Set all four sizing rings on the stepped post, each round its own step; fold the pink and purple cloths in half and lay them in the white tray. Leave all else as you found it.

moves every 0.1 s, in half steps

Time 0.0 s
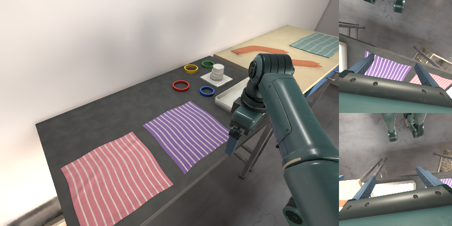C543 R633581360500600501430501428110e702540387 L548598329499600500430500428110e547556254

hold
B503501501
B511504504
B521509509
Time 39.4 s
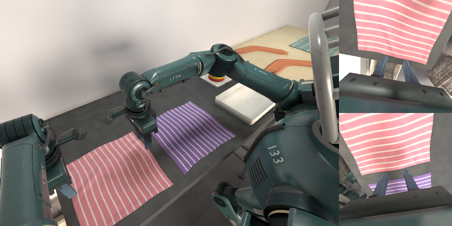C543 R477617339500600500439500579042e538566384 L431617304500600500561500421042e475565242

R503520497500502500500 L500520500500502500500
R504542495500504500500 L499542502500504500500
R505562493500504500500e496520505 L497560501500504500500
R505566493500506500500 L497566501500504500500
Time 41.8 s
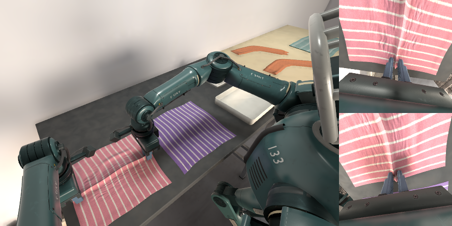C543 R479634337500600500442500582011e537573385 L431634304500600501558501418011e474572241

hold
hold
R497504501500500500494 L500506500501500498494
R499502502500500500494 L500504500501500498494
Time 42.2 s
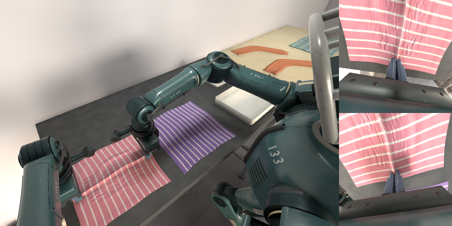C543 R479634337500600500442500582003e537573385 L431634304500600500558500418003e474572241

R500500500 L501502498
R500498500 L501500498
R500494500 L500494500
R500480500 L500480500
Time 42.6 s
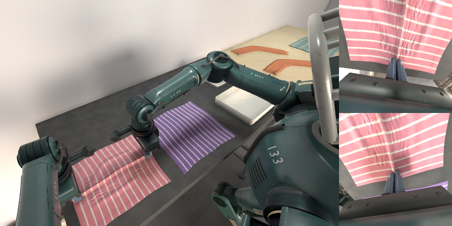C543 R479633337500600500442500582002e537572385 L431633304501600500558500418003e474572241

R500468500 L500470500e503482503
R500476500 L500478500
L500492500
hold
hold
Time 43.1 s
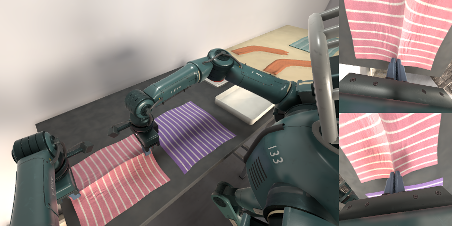C543 R479629338500600500442500582002e538570385 L431629304500600500558500418003e474569241

hold
R500480500 L500480500
R500458500 L498458499
R500432500 L500432500
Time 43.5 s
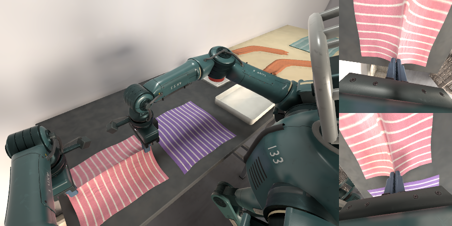C543 R479623337500600500442500582002e538568385 L431623304500600500558500418003e475568242

R500416500 L500418500
R500406500 L500408500
R500406500 L500406500
R500408500 L498408499e513460522
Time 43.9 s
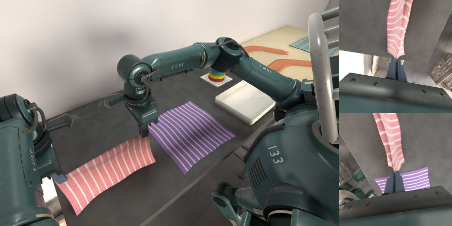C543 R479603338500600501442499582002e540560381 L431603304500600501558500418003e476561244

R500414500 L500416500
R500434500 L500436500
R501458498498500499500 L500460500
R500482500 L497480501
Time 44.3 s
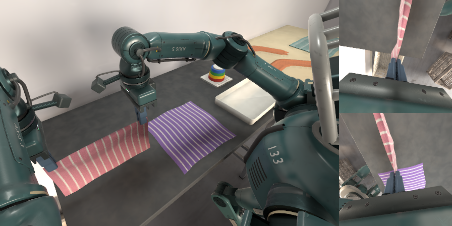C543 R479590337500600500442500582002e541554376 L431590304500600500558500418003e479555248

hold
hold
R500500500
hold
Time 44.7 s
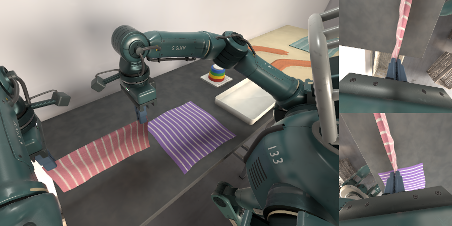C543 R479590337500600500442500582002e541554376 L431590304500600500558500418003e479555248

hold
hold
B500500499
B498497491
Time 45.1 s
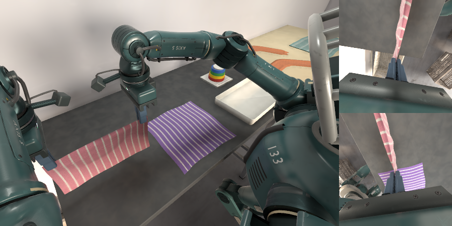C543 R479590337500600500442500582002e541554376 L431590304500600500558500418003e479555248

B494493478
B490489464
L504498501 B486486451
B483483441
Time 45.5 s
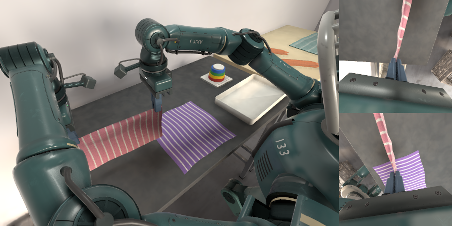C543 R491590352500600500453500588002e555554382 L440590325501600500547500412003e479555261

B481480433
L502498501499500502500 B480479429
B479479427
B480480429
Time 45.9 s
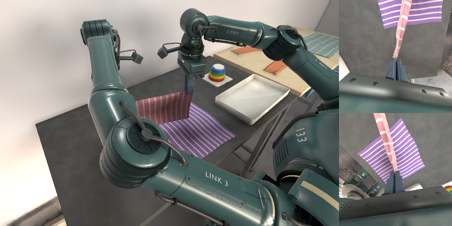C543 R517590375500600500473500596002e585554390 L461590359500600500527500404003e486555287

B481481434
B484483442
B487486451
B490490464
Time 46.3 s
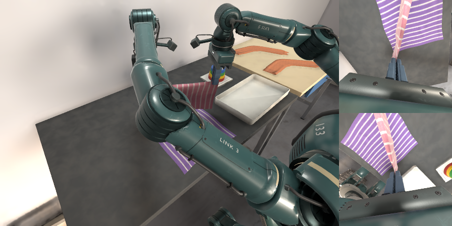C543 R540590388499600500490500599002e612554391 L483590382500600500510500401003e496555308

B494494478
R498500499 B498497491
R497500501501500498500
hold
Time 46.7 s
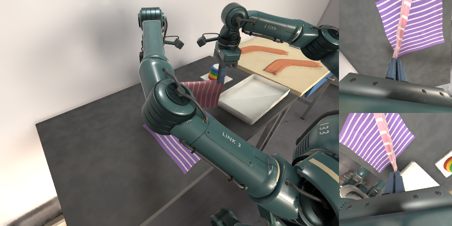C543 R544590390500600500492500600002e617554391 L486590385500600500508500400003e498555313

hold
hold
hold
hold
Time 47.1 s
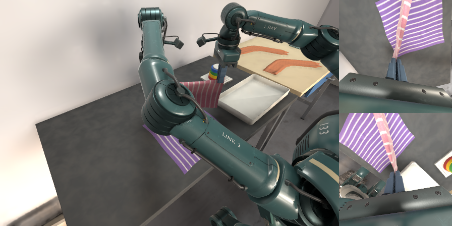C543 R544590390500600500492500600002e617554391 L486590385500600500508500400003e498555313

hold
hold
hold
R517500505500496500500 L520500497500496500500
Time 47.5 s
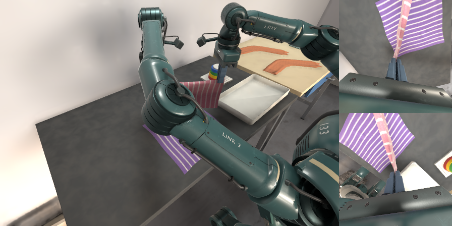C543 R544590390500600500492500600002e617554391 L486590385500600500508500400003e498555313

R539500509500492500500 L545500496500492500500
R565500515500488500500 L572498496500488500500
R581500519500486500500 L591498493500486500500
R588500522500484500500 L601500490500484500500
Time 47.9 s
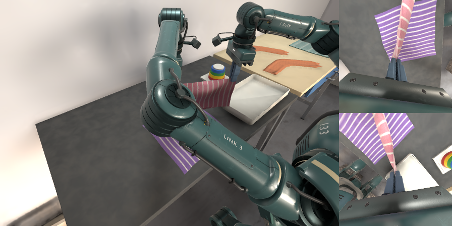C543 R556590393500600500484500599002e630553399 L500590384500600500516500401003e498553310

R591500521498484499500 L604498492500482500500e512478496
R589502520498484499500 L604500494500484500500e517474505
R591502521500482500500 L604500492498484499500e520476510
R591500521501482498500e588498516 L604500492498482499500e523476513
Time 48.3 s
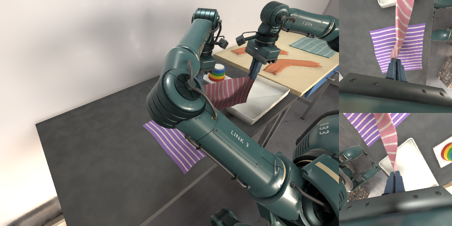C543 R579590398499600501470499595002e649555407 L526591382499600500530500405003e501548310

R591500521499484497500e592492506 L604498492500482500500
R591500521498484499500e591500504 L602498491501482498500
R590500523498482499500 L602500493501482498500
R590500523500482500500 L604500494500484500500
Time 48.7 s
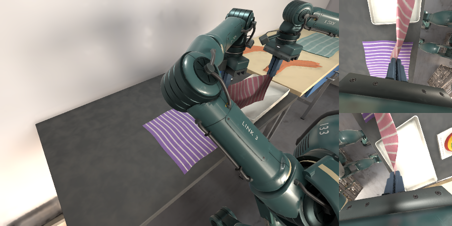C543 R598590403500600500457500590002e669555409 L549591380500600500543500410003e508543315

R591500521500482500500e587512492 L604498492500484500500
R591502521501484498500e586506483 L604498492501482498500
R591500521501484498500e583516481 L604500492501482498500
R591500521498482499500e578528482 L602500493500484500500
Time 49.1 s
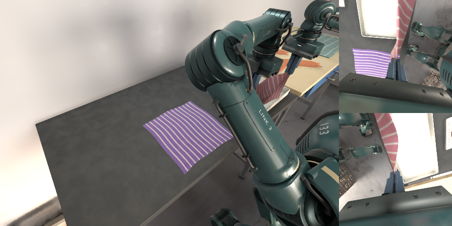C543 R618591408500600500446500584002e688558406 L572591378500600500554500416003e519536321

R591500521498482499500e579524475 L604500494498482499500
R591502521500484500500e575518467 L604498492501482498500
R582506522500484500500 L595504494501484498500
R549526534500488500500 L559526513500488500500
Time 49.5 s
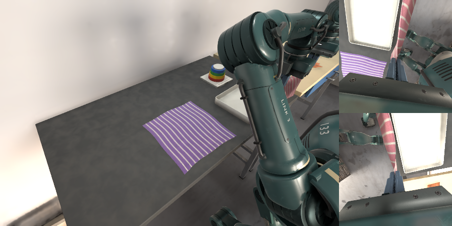C543 R637592413499600500436499577002e705564400 L593592377500600500564500423003e533531328

R511548548501492498500 L516548534500492500500
R476554555 L477554547e500522528
R459548555 L458548552e487526523
R452546556 L450546556e482530525
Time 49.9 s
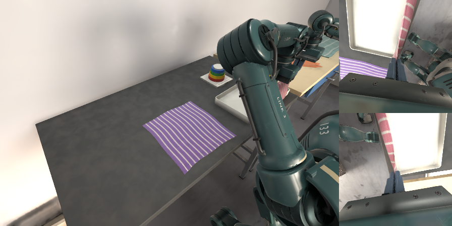C543 R631603425500600500434500575002e702568403 L588603387500600500566500425003e535535334

R452544556 L450546556e483534526
R452544556 L450546556e485534526
R452544556 L450544556500500500500e488536525
R454544551 L454542551
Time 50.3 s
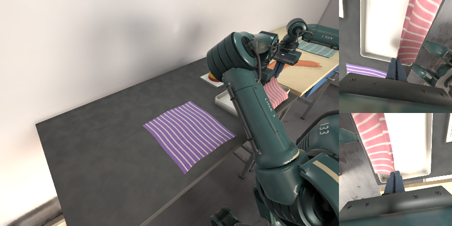C543 R620612437500600500434500575002e691569409 L577612399500600500566500425003e532543340

R460542547500500500500 L461542545
R466538542 L464538542
R468536537 L468536537
R470536533 L470536533
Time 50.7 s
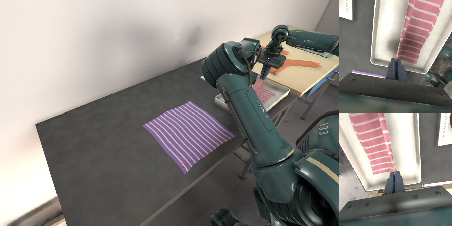C543 R614620445500600499434501575002e682572413 L570620407500600500566500425003e530551345

R472538534e461506511 L470538533
R471538536 L470538533
R472536534 L470538533
R477532530 L474532528
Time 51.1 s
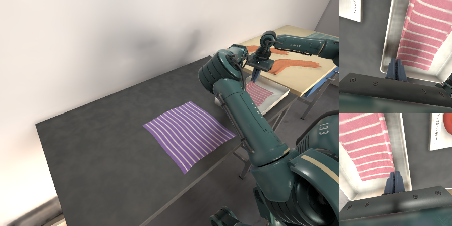C543 R607628452500600499434501575002e673575415 L564628415500600500566500425003e530558349

R482524523 L480524522
R490512513 L489512513
hold
R500500500
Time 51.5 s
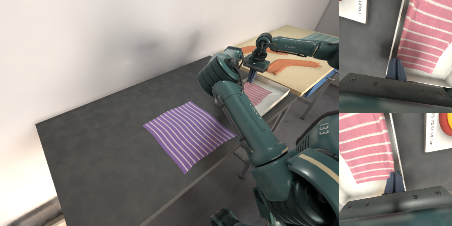C543 R604631455500600500434500575002e669576416 L561631418500600500566500425003e530561350

hold
R502500501500500500512 L500500500500500500512
hold
R500498500 L500498500
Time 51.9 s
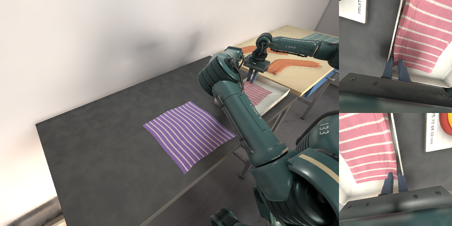C543 R605631455500600500434500575014e669576416 L561631418500600500566500424014e530561350

R498496499 L500496500
R498494499 L500496500
R500494500 L500494500
R500490500 L500490500
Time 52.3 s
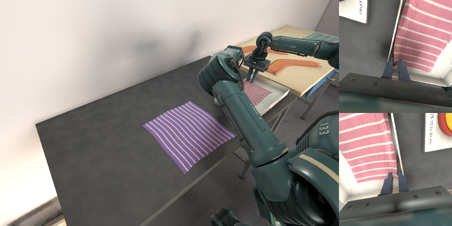C543 R604630455500600500434500575014e669576416 L561630418500600500566500424015e530560350

R500480500 L500478500
R500466500 L500466500
R500452500 L500452500
R500446500 L500446500
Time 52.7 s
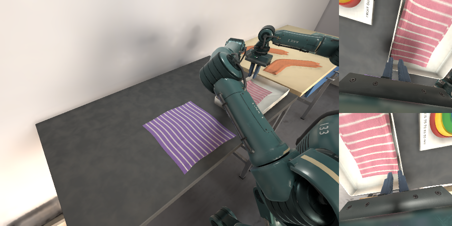C543 R604622455500600500434500575014e669573415 L561622418500600500566500425015e531558349

R498454499 L500454500
R498468499 L502468501e510484496
R500484500 L502484501
hold
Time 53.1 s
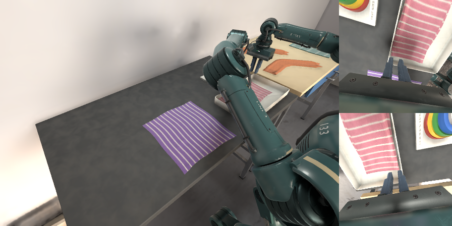C543 R604616455500600500434500575014e667570414 L561616418500600500566500425015e532554348

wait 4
L498502499
hold
hold
hold
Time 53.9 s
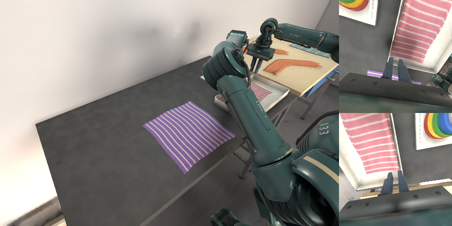C543 R604616455500600500434500575014e667570414 L561616418500600500566500425015e532554348

R486500486500500500527 L486500486500500500527
R469498470 L469498470
R448496452 L448496452
R434496437500502500500 L434498437
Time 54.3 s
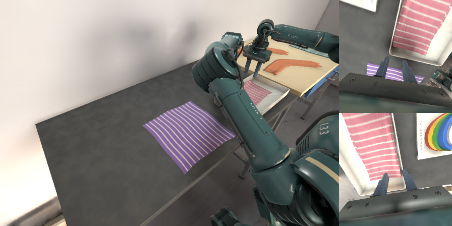C543 R596616447500600500434500575041e665570414 L553616410500600500566500425039e525552342

R427496428 L427498428500502500500
R424496425500502500500e455484493 L424498425e435482425
R424498425 L424498425
R424498425500502500500 L424496425498502499500
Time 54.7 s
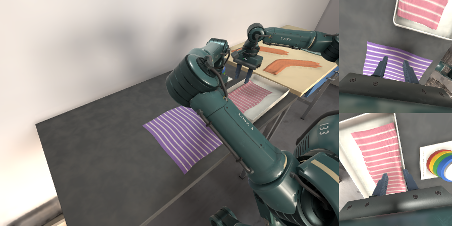C543 R580615431500600500435500576041e655567413 L536615393500600501565501424042e510549326

R422498424 L424498427
R422496424500502500500 L424498427
R424496427 L426498426500502500500e458508415
R425496427 L424498425e461516414
